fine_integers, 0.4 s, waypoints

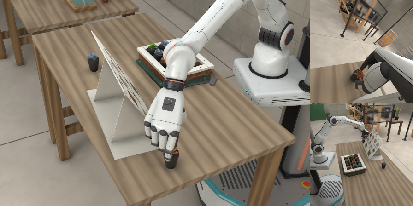R 584 521 71, 0 0 -100, 41 91 0, 26, tips 21 32 177, 21 98 178, 9 62 99, -14 57 89, -30 57 80. Base. Camera 761 1387 914, -11 -79 -60, -99 13 1
58430,52092,7096,6618,30686,-41,2599,2106,3244,17652,2131,9795,17806,898,6151,9881,-1386,5735,8855,-3007,5663,7996,0,0,0

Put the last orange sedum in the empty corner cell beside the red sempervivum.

58252,51164,12323,6623,30687,-36,1140,2113,3817,17575,2159,9261,17719,906,6249,9421,-1479,5956,8391,-3046,5742,7571,-9,-14,0
